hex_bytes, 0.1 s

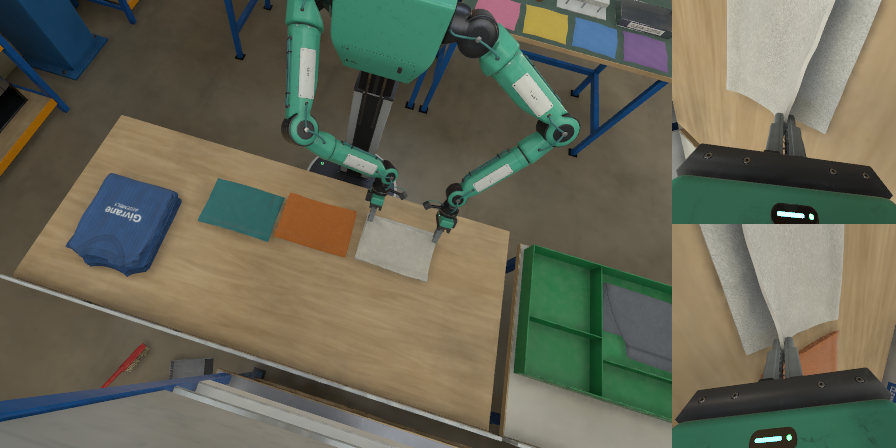R 239 1269 543, -15 83 -54, -22 -56 -80, 4. L 496 1272 459, -16 83 -54, 23 56 80, 3. Base. Camera 2123, 7 93 37, 100 -8 0

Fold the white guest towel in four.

8017F47FC800800800F21800800800800800800F2D800800800
